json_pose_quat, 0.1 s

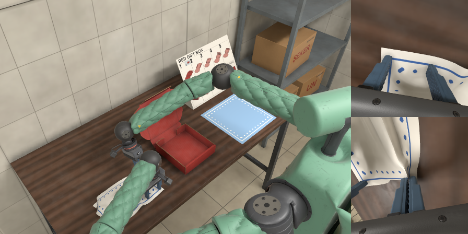R 713 248 23, -40 1 -92, 92 -3 -40, 2. L 582 279 13, 0 0 -100, -2 100 0, 59. Base. Camera -81 777 1214, 53 -51 -68, -70 -72 0
{"right": {"position": [0.713, 0.248, 0.023], "rotation": [0.145, -0.704, -0.681, 0.141], "gripper": 0.002}, "left": {"position": [0.582, 0.279, 0.013], "rotation": [0.000, -0.010, 1.000, 0.000], "gripper": 0.059}, "base": [0.000, 0.000, 0.000]}

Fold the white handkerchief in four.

{"right": {"position": [0.720, 0.248, 0.023], "rotation": [0.133, -0.706, -0.684, 0.129], "gripper": 0.005}, "left": {"position": [0.582, 0.279, 0.007]}}
